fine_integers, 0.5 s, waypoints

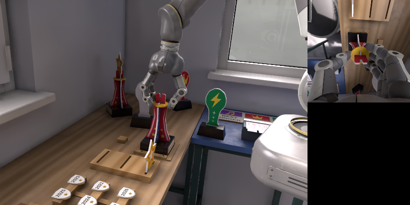R 527 -29 185, 7 3 -100, 94 32 8, 52, tips 0 -35 175, 30 27 176, 0 40 178, -30 27 176. Camera 33 693 473, 56 -77 -32, -80 -60 5
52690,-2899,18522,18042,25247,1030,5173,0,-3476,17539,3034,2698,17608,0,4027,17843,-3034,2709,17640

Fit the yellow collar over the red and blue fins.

52702,-2894,18262,18039,25242,1037,5465,0,-3679,17553,3034,2962,17618,0,4263,17860,-3034,2974,17658
